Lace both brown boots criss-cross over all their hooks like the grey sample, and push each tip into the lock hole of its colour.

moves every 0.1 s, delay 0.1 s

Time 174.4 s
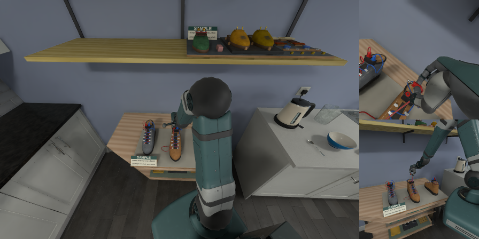C544 R482658399481596520494479598000t518534607i519553609m507545563e511545308 E475544

R500500500500500500500
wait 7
R498489500503500501500
R494476501506500503500
R491462501510500505500
R489453501514500506500
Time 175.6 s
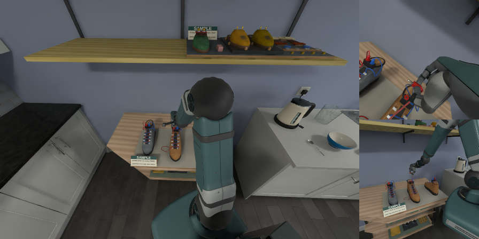C544 R481654399479595523494475597000t518534607i519553609m507545563e511544305 E475544

R489448501516499507500
R489446501517499508500
R490446501517500509500
R492448500518500509500
R495448499518500508500
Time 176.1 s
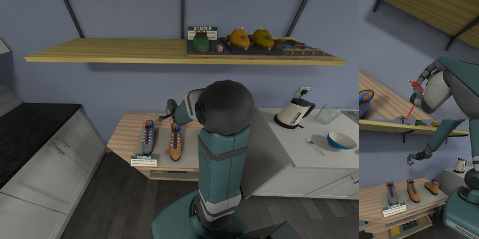C544 R475627401467581548499449586000t518534607i519553609m507545563e514539291 E475544

R499448498518500508500
R503447497518501507500
R508447496517501507500
R514447495516503506500
R522451494514504505500
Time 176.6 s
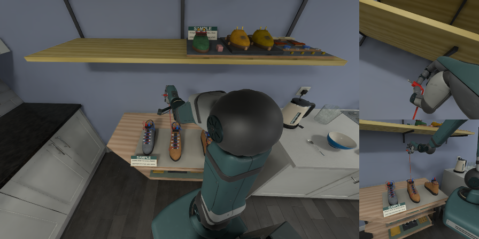C544 R475599401459558571508425566000t518534607i519553609m507545563e518537279 E475544

R532458492511506504500
R541468491509508503500
R549482491506510502500
R554495492504512501500
R557505494501513500500
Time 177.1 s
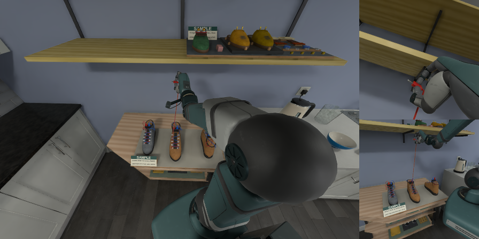C544 R492579397465540584520415549000t518534607i519553609m507545563e521537266 E475544

R557512497499513500500
R556517502498513500500
R555521507497513500500
R552527511496512500500
R549533513496511500500
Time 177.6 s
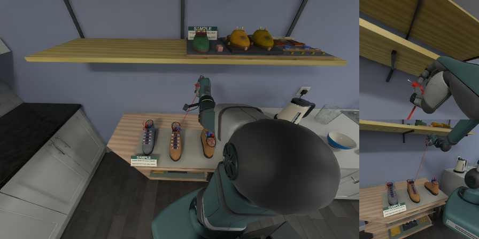C544 R520584397484541590530415544000t518534607i519553609m507545563e520537266 E475544

R544539511497510500500
R539544509497509500500
R533549506498507500500
R527551507499506500500
R520549517
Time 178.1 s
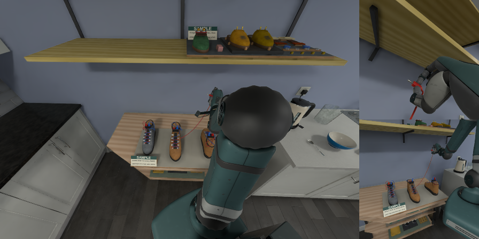C544 R541605401498545589538418543000t518534607i519553609m507545563e523538287 E475544

R512541529501501499500t500512492i503483487m500501499
R501526541501498499500t500508495i503487491
R491509549501496500500t499506496i502488492
R481496551501494500500t500507495i503487491
R472488547501493500500t500509494i503486490
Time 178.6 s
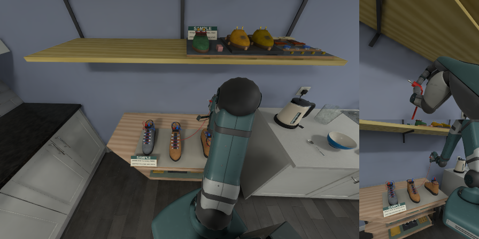C544 R545622418498544590537417542001t518533607i519553609m507546562e529548313 E475544

R464483540501492500500t500511493i503484488
R458479530501492500500t500513492i504483487
R454473515501492500500t500515491i504482486
R454468500501492500500t501516490i504480484m500499501
R461464483501493500500t500515491i504482486
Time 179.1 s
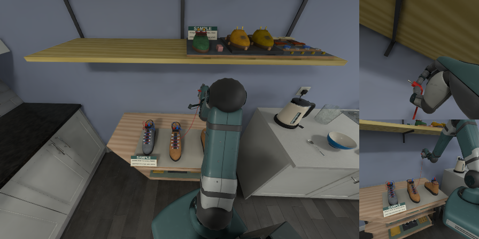C544 R527614436487543589531416545001t518533607i519553609m507546562e524550317 E475544

R469462470500494500500i504481485
R473464463500495500500t501516490i505480484
R473468460499495501500t500515491i504482486
R467474461498493501500t501516490i505480484
R461480464498492501500
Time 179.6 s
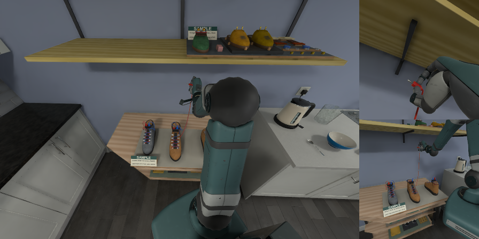C544 R511596422477542588527416548000t518533607i519553609m507545563e519540296 E475544

R455487469497490502500
R451492475495489503500
R447496480492488504500
R445498484490488505500
R447501488487488506500
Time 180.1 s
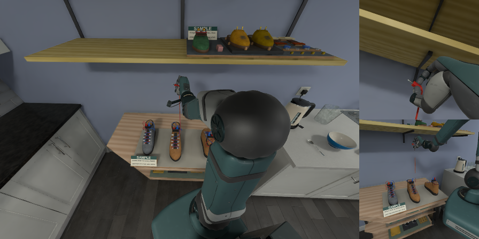C544 R488589406461548579521421558000t518533607i519553609m507545563e519537279 E475544

R450503492485490506500
R455506496483492506500
R460507499482493506500
R464509501482495506500
R468510503482497505500
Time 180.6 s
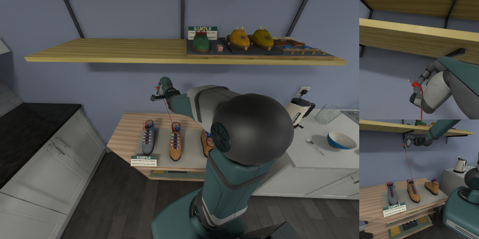C544 R463592402444561556517442580000t518533607i519553609m507545563e518537278 E475544

R472511505481498505500
R475512506481500504500
R477513507481501504500
R479514507481502503500
R480514508481503502500
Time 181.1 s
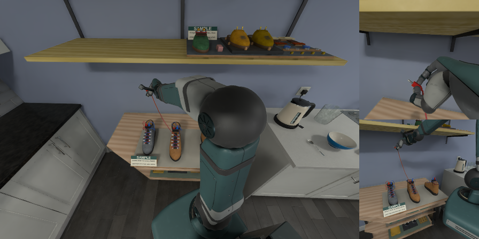C544 R449598404437570533519473594000t518533607i519553609m507545563e514538285 E475544

R482514508481504502500t500514491i504482485
R483514508482505502500t500516490i505480484
R484514508483505501500t500514491i505482485
R487512507486505501500t500516490i504480484
R491509505489504500500i505480484
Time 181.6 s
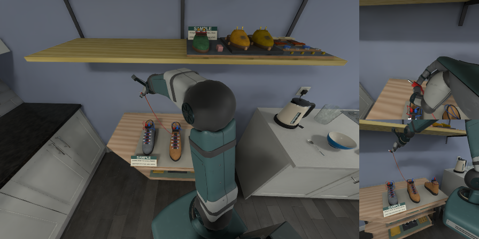C544 R439606407436576513527506596000t518533607i519553609m507545563e507541297 E475544

R495504503494502500500t500514491i505481485
R498501501t499511494i503485489m500501499
R500500500t499506496i503488492
hold
hold
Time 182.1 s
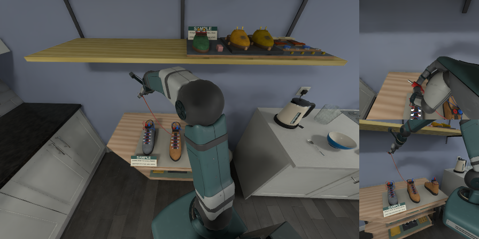C544 R437609408436577507530516594001t518533607i519553609m507545562e504543301 E475544

hold
hold
R501499500
hold
hold
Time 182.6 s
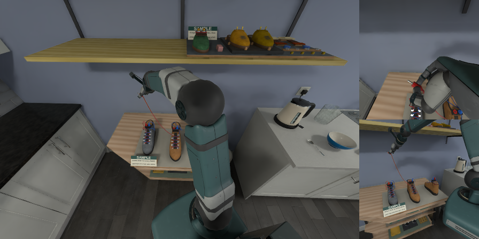C544 R437608408436577507530516594001t518533607i519553609m507546562e505543301 E475544

hold
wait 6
R496507500503497499500
R491515499506494498500
R486523498509492497500
R482529498512490497500
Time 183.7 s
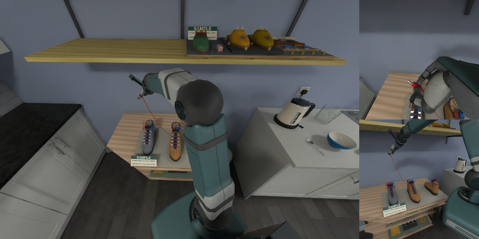C544 R435611408437577508526512596001t518533607i519553609m507546562e504543301 E475544

R480534500514489496500
R479537504514489496500
R480539513514490495500
R483538524514492495500t499507495i503487490m500499501
R492529538513496496500
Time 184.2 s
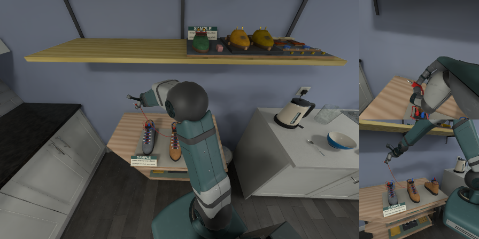C544 R426629410441579514508488599001t518533607i519553609m507546562e497549309 E475544

R502518548511499497500t499509494i503485489
R513508552509502497500t499511493i503484488
R520502552507504498500t500513492i504483486
R528498550505505498500t500515491i504481485
R534496547504506498500t500516490i504480484
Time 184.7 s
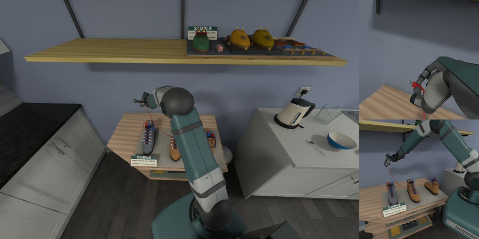C544 R427638434446580527504470595001t518533607i519553609m507545563e492561325 E475544

R541494541503507499500
R546491533502507499500
R549484524502507498500t500512493i504483487m500501499
R549476515502506497500t499508495i503486490
R546469504501505496500t499506496i503488491
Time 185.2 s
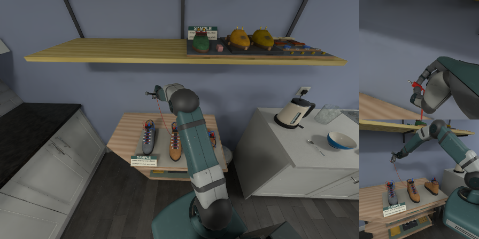C544 R448634453452580537514466593000t517533607i519553609m507545563e499565332 E475544

R543464496501503494500
R542462490501502492500t499507496i503487491
R542465486501501490500t499506496
R545474484502500487500t499507496
R546484484502498484500t500509494i504485489m500499501
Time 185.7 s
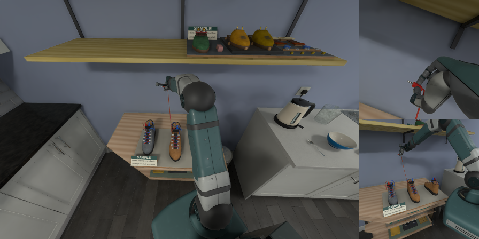C544 R470617451463584541514462591001t517533607i519553609m507546562e508554323 E475544

R541498481501497482500t500511493i504484488
R532509477501495482500t500513492i504482486
R519517475501493483500t500511494i504484488
R508520476501491483500t500507496i503487491m500501499
R501521479501490483500t500506496i503488491
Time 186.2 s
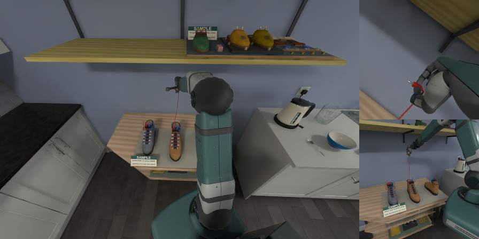C544 R489616440487590542495457590001t517533607i519553609m507545563e514547312 E475544

R498521481502490484500
R496521484502490484500t499506496
R494521486502490484500
R493521489501489485500
R492521490501489485500
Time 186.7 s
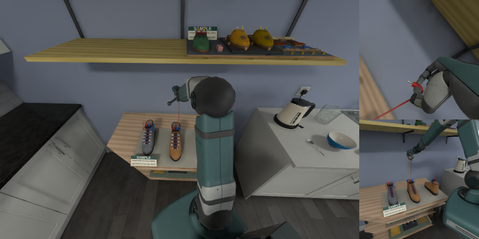C544 R489627431505589545467459585001t517533607i519553609m507546562e513546310 E475544

R492520492502489485500
R493519492503489485500
R493518493503489485500
R493519493503489485500
R494519493503489485500
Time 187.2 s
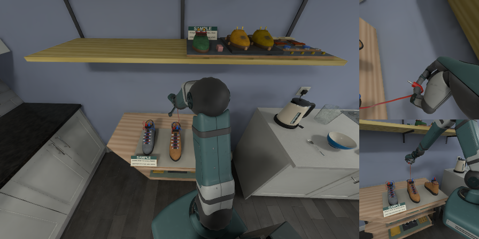C544 R486637427520584551441469575001t517533607i519553609m507546562e511547312 E475544

R495518492503489485500
R496517491503489485500
R496517491503489485500
R497517491503489485500
R498516491504490485500
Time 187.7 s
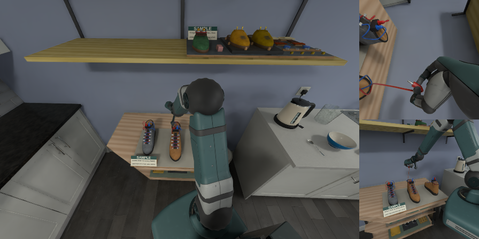C544 R484646423531573560421484560001t517533607i519553609m507546562e509549314 E475544

R498516490504490485500
R498515490504489485500
R498515490504490485500
R499514491504490486500
R499513492503492488500
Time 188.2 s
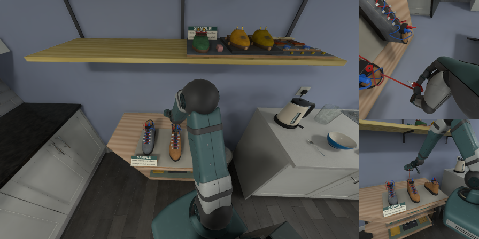C544 R483654418537559572410504543001t517533607i519553609m507546562e507550317 E475544

R500510494502494490500
R500506497501496494500
hold
R500499500
hold
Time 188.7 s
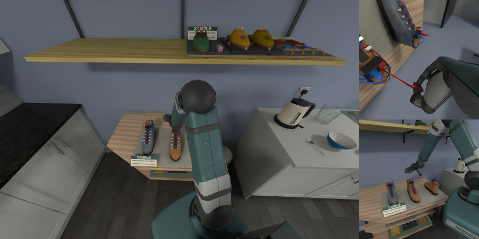C544 R483658416538551578407516534001t517533607i519553609m507546562e506552318 E475544

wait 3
R500500500
R500501500
R500506499503500501500
R500511498507499502500
R500518496511499502500
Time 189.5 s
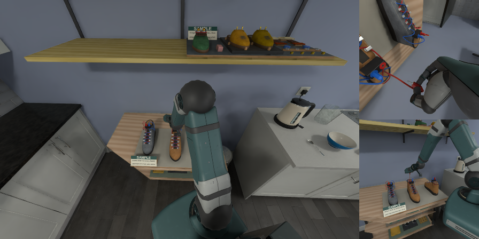C544 R483659416537549579407514535001t517533607i519553609m507546562e505552319 E475544

R500524495514499502500
R500526495516498502500m500499501
R500525495515499502500
R500520496513499501500i503488492
R500516497510499501500
